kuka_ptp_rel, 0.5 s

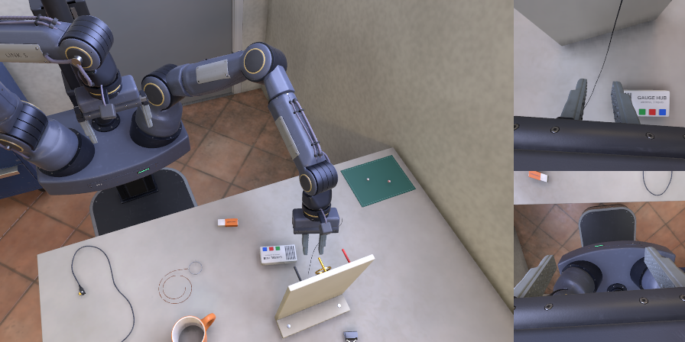R joints -52 22 6 78 -13 97 58, 305 50 394, 0 0 -100, 0 -100 0, 110. L joints 36 46 30 66 -34 47 -31, 645 401 120, 41 -11 -90, -40 -91 -7, 30. Torso joints 498. Base. Camera 886 72 1026, -48 27 -83, 42 91 6

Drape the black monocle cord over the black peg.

L: PTP_REL {A1 -6.60, A2 11.30, A3 -5.58, A4 -17.95, A5 -4.27, A6 20.89, A7 -8.87}
L: GRIP(22.5)
